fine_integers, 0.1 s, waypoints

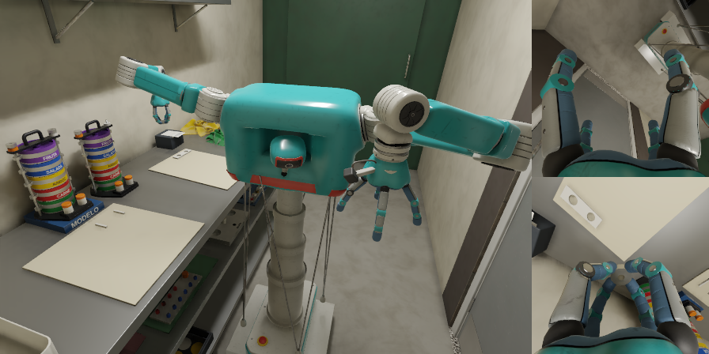R -219 -683 242, 0 0 -100, 99 -13 0, 21, tips 0 -16 123, 17 0 123, 0 19 123, -17 0 123. L 407 278 341, 0 0 -100, 0 -100 0, 126, tips 0 73 123, 73 0 123, 0 -73 123, -73 0 123. Base. Camera 959 226 696, -83 -28 -47, -32 95 0
-21918,-68290,24160,23632,20692,3,2074,0,-1555,12318,1695,0,12316,0,1859,12307,-1726,0,12285,40705,27796,34063,-31414,18,10,12610,0,7272,12312,7280,0,12308,0,-7277,12310,-7279,0,12309,0,0,0

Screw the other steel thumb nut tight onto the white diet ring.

-19323,-70100,29428,21149,23249,-9,682,0,-108,11505,-363,0,11121,0,-242,11198,259,0,11188,40745,27802,34046,-31410,13,12,12610,0,7273,12312,7280,0,12308,0,-7277,12310,-7280,0,12308,43,-1,-2
